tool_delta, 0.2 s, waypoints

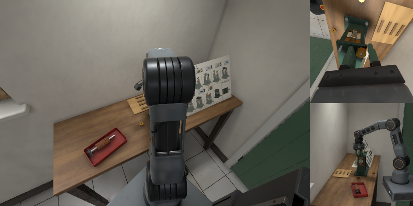R 0 478 536, 0 100 0, -76 0 65, 34. Base. Head -45 46. Camera 1443, 0 72 70, 100 0 0

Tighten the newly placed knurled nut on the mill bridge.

R500500500501501446466 B500500500
